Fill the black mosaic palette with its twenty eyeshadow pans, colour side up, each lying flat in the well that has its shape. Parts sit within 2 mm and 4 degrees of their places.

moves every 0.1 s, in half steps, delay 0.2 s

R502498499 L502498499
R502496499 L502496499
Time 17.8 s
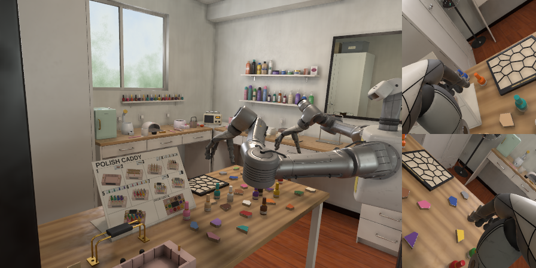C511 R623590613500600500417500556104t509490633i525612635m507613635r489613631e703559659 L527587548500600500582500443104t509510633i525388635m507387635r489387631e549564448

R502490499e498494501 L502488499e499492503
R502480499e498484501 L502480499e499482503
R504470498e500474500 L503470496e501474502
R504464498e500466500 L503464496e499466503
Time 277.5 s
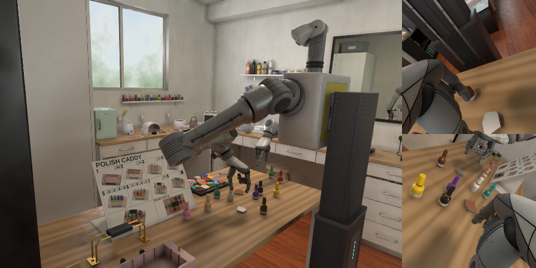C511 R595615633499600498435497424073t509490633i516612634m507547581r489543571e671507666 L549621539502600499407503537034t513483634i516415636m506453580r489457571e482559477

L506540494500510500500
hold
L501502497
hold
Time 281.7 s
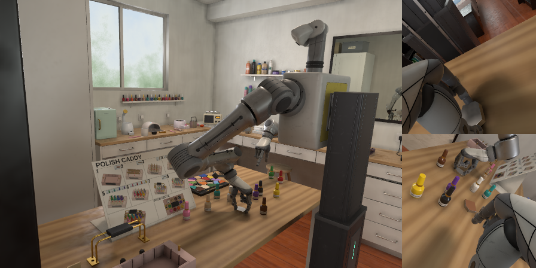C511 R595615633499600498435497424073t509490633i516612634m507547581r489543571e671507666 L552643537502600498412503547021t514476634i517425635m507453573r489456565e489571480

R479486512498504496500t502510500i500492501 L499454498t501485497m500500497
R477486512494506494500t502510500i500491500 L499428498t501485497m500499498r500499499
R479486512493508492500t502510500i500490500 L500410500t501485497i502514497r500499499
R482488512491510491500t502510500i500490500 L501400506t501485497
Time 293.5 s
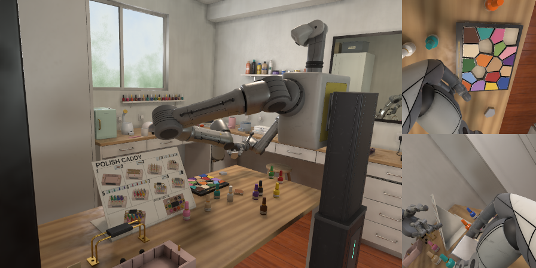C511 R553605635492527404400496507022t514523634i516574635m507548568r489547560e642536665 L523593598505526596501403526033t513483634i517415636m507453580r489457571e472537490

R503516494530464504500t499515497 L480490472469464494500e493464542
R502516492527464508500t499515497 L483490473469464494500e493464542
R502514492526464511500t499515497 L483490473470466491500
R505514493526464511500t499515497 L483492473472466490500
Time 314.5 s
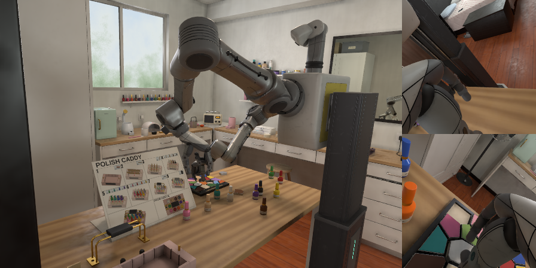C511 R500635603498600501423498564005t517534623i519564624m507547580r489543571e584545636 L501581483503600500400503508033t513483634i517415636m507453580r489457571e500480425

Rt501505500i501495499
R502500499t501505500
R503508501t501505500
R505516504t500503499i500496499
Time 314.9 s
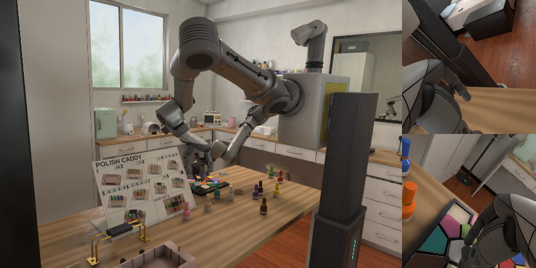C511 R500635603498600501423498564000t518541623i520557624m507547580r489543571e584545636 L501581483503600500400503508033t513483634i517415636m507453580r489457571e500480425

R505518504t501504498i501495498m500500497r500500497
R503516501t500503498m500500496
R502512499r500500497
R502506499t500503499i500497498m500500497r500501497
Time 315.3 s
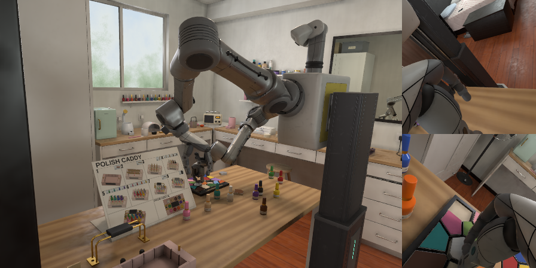C511 R501639604498600501423498564000t518543623i520556624m507547579r489543570e585548635 L501581483503600500400503508033t513483634i517415636m507453580r489457571e500480425

R504502498
R501502497500498500500t501507498i501493497
R500504496t501512495i502489494m500501498r500501498
R500504496500498500500t502514494i503487492m500500497r500501497
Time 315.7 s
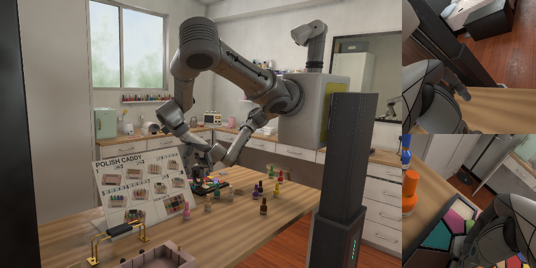C511 R500640603498600501423498564000t518543622i520555623m507547575r489544566e585549634 L501581483502600500400502508033t513483634i517415636m507453580r489457571e500480425

Rt501513495m500500497
Rt501513495i501488493m500500497r500501497
R503494501t501513495m500500497
R503486501t501513495m500501497r500501498e495486503
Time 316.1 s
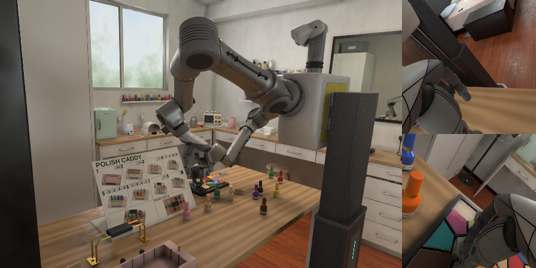C511 R500640603498600501422498563000t519544621i520554623m507547572r489545563e584549634 L501581483503600500400503508033t513483634i517415636m507453580r489457571e500480425

R503472501t501513495e495478507
R504462500t501513495e497476511
R503460501t501513495e496476509
R503464501t501513495e495478507
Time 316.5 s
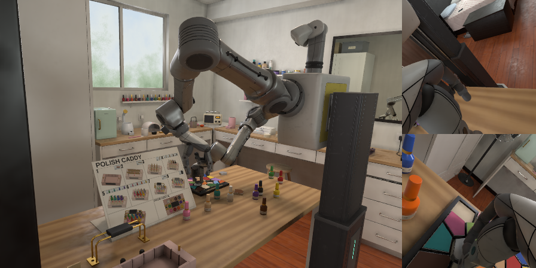C511 R500638603498600501423498563000t519544622i520554623m507548568r489546561e584547635 L501581483503600500400503508033t513483634i517415636m507453580r489457571e500480425

R503476501t501513495e497486504
Rt501513495e497496499
Rt502510496i502490494m500501499r500501499
Rt501504498i501496497m500501497r500501498
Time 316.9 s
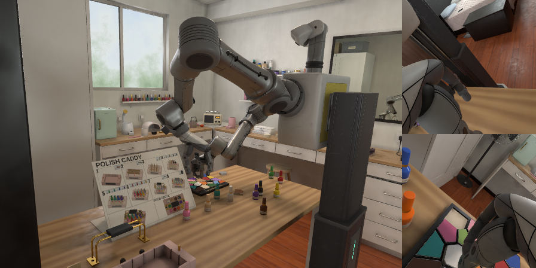C511 R500631603498600501423498563000t519544622i520554623m507548568r489546561e584542637 L501581483503600500400503508033t513483634i517415636m507453580r489457571e500479425

R502500499t500500499i500499499m500500499r500500499
R504514500i500499499m500499503r500499502
R507530501501500502500i500499499m500499505r500498504
R505524502m500499505r500498504
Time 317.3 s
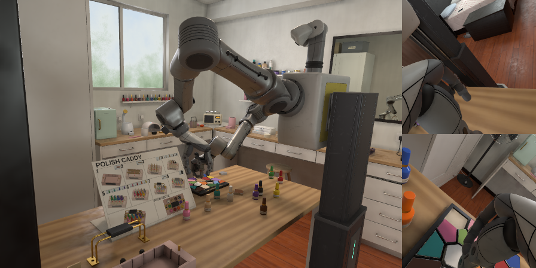C511 R500631603498600501423498563000t518543622i520555623m507549566r489547559e584542637 L501581483503600500400503508033t513483634i517415636m507453580r489457571e500479425

Rr500499503
Rm500500502
Rr500500501
R504500500
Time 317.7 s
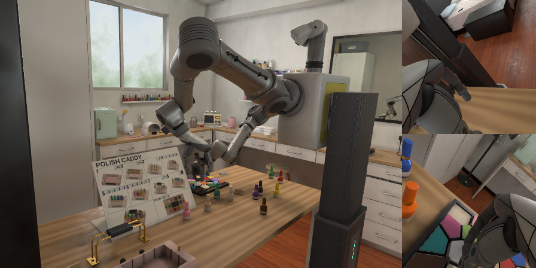C511 R500635603498600502423497563000t518542621i520556623m507547572r489545564e584546636 L501581483503600500400503508033t513483634i517415636m507453580r489457571e500479425

R504508503m499500501
R504516507r500500501
R505518504
R503516501e498506492
R502510499
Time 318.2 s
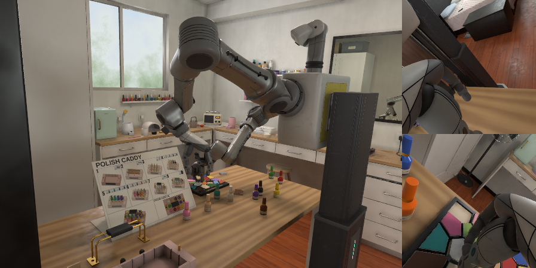C511 R501638604498600502423497563000t518542621i520556623m507548573r489545565e585547635 L501581483503600500400503508033t513483634i517415636m507453580r489457571e500480425

R502504499
R504502498500498500500
R501502497t501504499i501496498
R500502496500498500500t502509497i502491496
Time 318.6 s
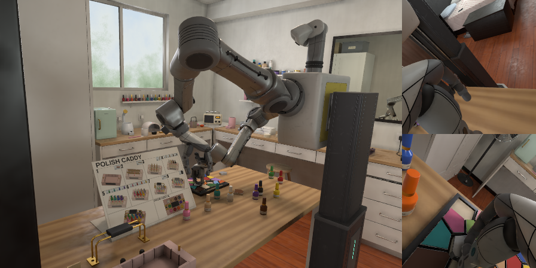C511 R501640604498600502423497563000t518542621i520556623m507547573r489545565e585548634 L501581483503600500400503508033t513483634i517415636m507453580r489457571e500479425

R500502496t502513495i502487493m500500498r500500498
R501502497500498500500m500500497r500501497
hold
R504494498t501513496m500501497r500501497
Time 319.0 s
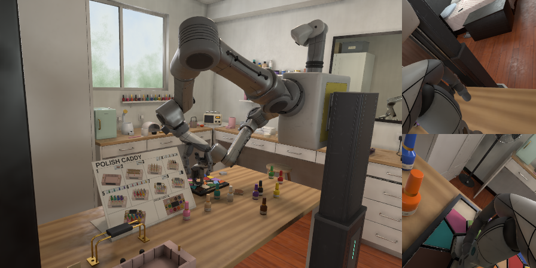C511 R500641603498600502422497562000t519544621i522554622m506548573r489545565e584548634 L501581483502600500400503508033t513483634i517415636m507453580r489457571e500479425

R504484500t501513496
R503472501t501513495i501488493
R503462501t501512495m500500499
R502460499t501512495e494472510
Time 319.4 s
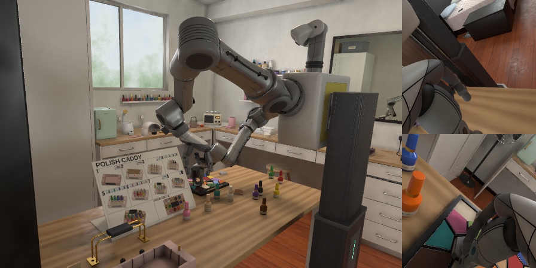C511 R500639603498600502421497562000t519544622i521555623m507548569r489546561e584548634 L501581483503600500400503508033t513483634i517415636m507453580r489457571e500479425

R502464499t501512495e493474508
R503478501t501512495e496484505
Rt501512495
Rt502510496i501489494m500501499r500501499
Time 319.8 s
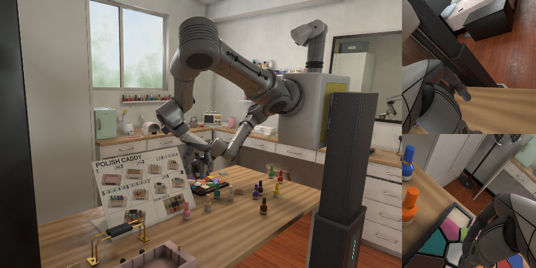C511 R500632602498600502421497562000t519544622i521555623m507548568r489546561e584543637 L501581483503600500400503508033t513483634i517415636m507453580r489457571e500480425

R502498499t501504498i500496497m501501497r500501498
R505498502t500500499i499499499m500500499r500501499
R524504519500506500500i499499499m500499503r500499502
R544514535500514500500i500499499m500499505r500498504
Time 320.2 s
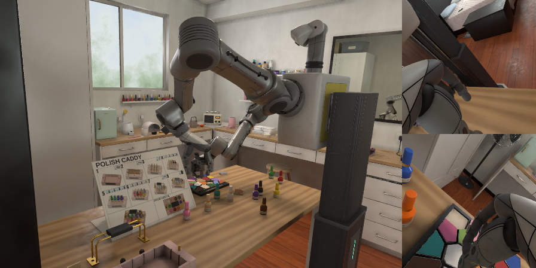C511 R500631603498600502421497562000t519544622i522555623m507549567r489547560e584542637 L501581483503600500400503508033t513483634i517415636m507453580r489457571e500480425

R541520533499518503500t500501500m500499505r500498504e523518513
R523524517500518500500r500499503
R511524508500516500500m500499502
R505522502500512500500
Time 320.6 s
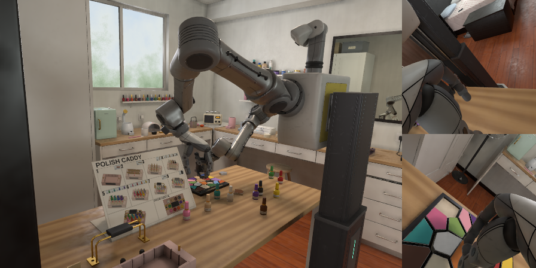C511 R507634608497600501427497568000t518543621i520556623m507548571r489545563e589544641 L501581483503600500400503508033t513483634i517415636m507453580r489457571e500479425

R504518500m500500501r500500501
R504514500
R503510501
R500506500m500500501
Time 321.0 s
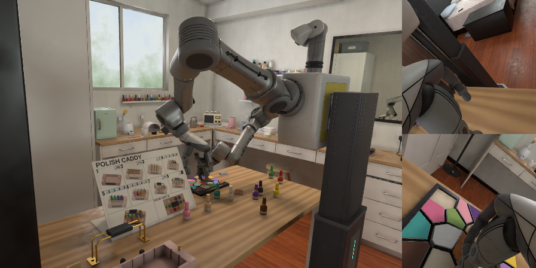C511 R508639609498600502433498574000t518542622i520556623m507547573r489545565e589549638 L501581483503600500400503508033t513483634i517415636m507453580r489457571e500479425

R499502498
R497500495t500502499i500498499
R497498495
R497498495
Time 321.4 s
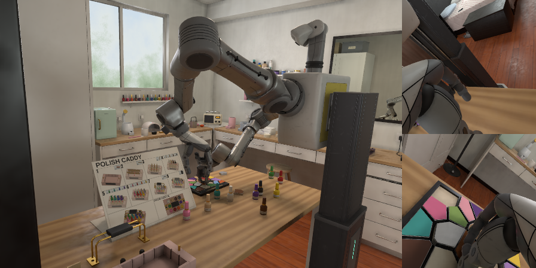C511 R507641609498600502433497574000t518542622i520556623m507547573r489545565e589550637 L501581483502600500400502508033t513483634i517415636m507453580r489457571e500479425

R498498496t500502500
R498498496
R498498496
R498498496
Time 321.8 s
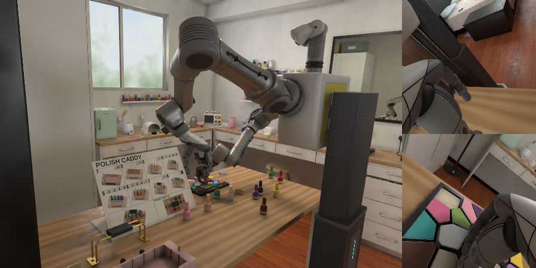C511 R506641608498600502433497574000t518543621i520556623m507547574r489545565e588550636 L501581483503600500400503508033t513483634i517415636m507453580r489457571e500479425

hold
R501498497
R502492499
R503486501e494488501
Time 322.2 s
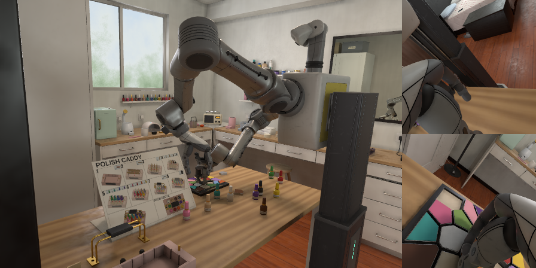C511 R505641607498600502433497574000t518543622i520556623m507547574r489545565e587551636 L501581483503600500400503508033t513483634i517415636m507453580r489457571e500479425

R506478503e495482507
R507470505
R514466508
R518468513
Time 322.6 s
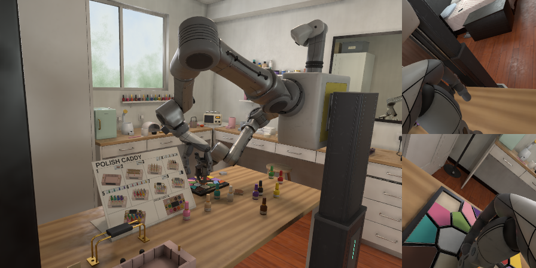C511 R506638607498600502433497574000t518543622i520556623m507547574r489545565e587548637 L501581483503600500400503508033t513483634i517415636m507453580r489457571e500479425

R519472515
R518478513
R514486508
hold
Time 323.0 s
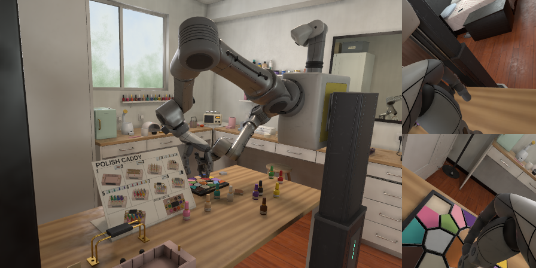C511 R509632609498600502433497574000t518543622i520556623m507547574r489545565e590544641 L501581483503600500400503508033t513483634i517415636m507453580r489457571e500480425

hold
hold
R523498492t500500499i500499500e502496504
R546498484500496500500t499491501i499510502m500500502r500499502e513498511
